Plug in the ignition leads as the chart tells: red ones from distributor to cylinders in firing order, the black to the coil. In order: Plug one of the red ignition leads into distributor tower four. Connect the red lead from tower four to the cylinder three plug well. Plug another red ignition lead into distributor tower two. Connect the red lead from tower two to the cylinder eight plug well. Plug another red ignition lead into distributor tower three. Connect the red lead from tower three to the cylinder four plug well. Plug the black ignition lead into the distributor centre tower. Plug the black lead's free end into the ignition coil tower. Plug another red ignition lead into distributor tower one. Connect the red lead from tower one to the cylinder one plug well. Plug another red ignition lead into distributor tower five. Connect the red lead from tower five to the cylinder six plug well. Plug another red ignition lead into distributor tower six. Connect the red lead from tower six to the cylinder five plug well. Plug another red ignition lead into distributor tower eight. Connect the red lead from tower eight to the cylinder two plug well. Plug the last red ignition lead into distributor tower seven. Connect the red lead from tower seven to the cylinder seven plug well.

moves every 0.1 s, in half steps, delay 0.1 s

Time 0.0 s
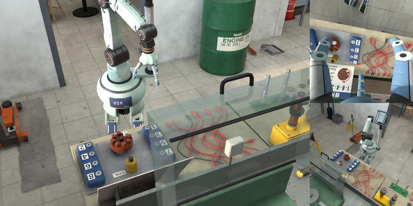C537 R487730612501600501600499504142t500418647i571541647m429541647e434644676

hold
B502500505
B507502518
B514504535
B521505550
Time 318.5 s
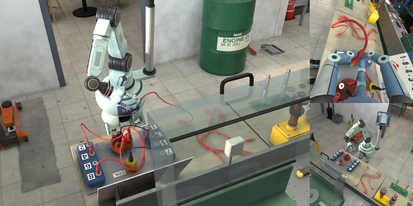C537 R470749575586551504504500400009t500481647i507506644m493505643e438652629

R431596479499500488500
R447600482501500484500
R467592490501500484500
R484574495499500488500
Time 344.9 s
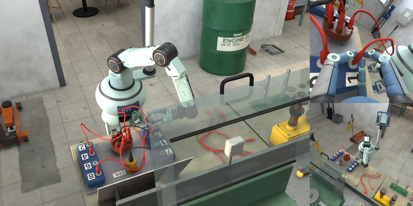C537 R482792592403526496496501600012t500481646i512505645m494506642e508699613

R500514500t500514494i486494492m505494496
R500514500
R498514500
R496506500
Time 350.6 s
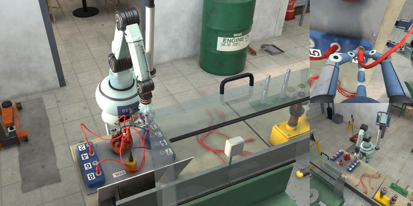C537 R482795591500600499496501600012t500483647i512507646m490506645e462655627

Rt500513494i486492492m513493492
Rt500511495i489493494m510494494
hold
R500500502
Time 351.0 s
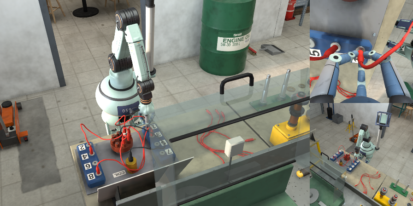C537 R482795591500600499496501600010t500484646i511507645m492505645e462655627

Rm510494494
hold
hold
R502500498506500504500
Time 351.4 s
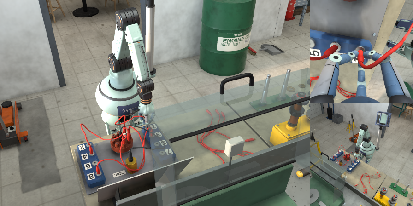C537 R482795591500600499496501600010t500483646i511507645m492505645e462655627

R504500494510500508500
R504504496506500506500t500511495i490494494m509495494
R502510498
R500514500i489493493m509494494
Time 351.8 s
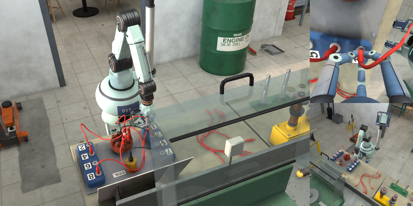C537 R482795591496600504496496600010t500484646i511507645m492505645e463657625

R500520500t500513494i486492492m512493493
R500524500t500516492i483490489m515490490
R500528500502500500500t500518491i480488487m518489488
R500530500t500519490i478487486m520487486
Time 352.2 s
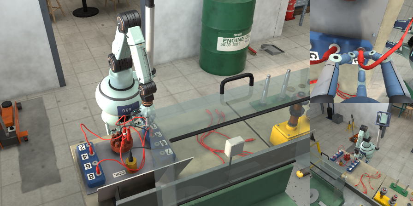C537 R482797590496600503496496600009t500484646i511507644m492506644e464658623

R500526500t500520490i478486485m520487486
R500528500t500521489i476485483m522485484
Rt500521488i476484482m522485483
Ri475484482
